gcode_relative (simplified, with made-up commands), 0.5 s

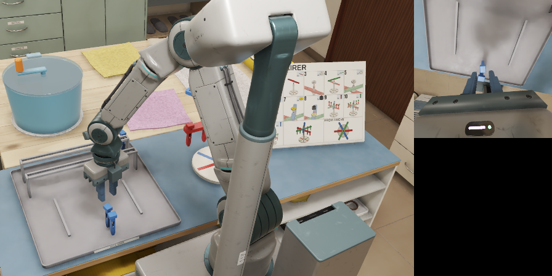R 421 185 954, 1 0 -100, 26 -97 0, 27. Base. Camera -497 534 1901, 65 -46 -60, -51 -85 10

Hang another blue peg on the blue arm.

G91 G1 X-0.3 Y0.9 Z-26.2 A-0.2 B0.4 C-2.0 S26.8
